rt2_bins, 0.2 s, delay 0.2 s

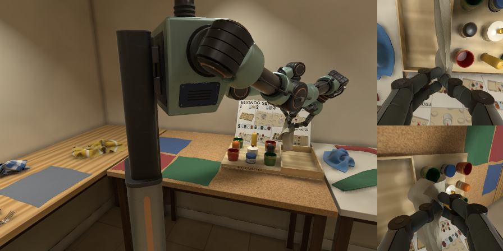R 561 69 230, -38 43 -82, -68 48 56, 0, tips 0 -7 147, 12 5 149, -12 5 147. L 666 204 230, 0 0 -100, -80 61 0, 0, tips 0 8 146, 12 -5 148, -12 -5 146. Base. Camera -148 -702 510, 27 92 -28, 96 -29 -2

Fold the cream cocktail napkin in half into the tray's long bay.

0 128 128 113 128 128 128 255 128 128 128 128 128 128 128 128 128 128 129 113 128 128 128 254 128 128 128 128 128 128 128 128 128 128 128 128
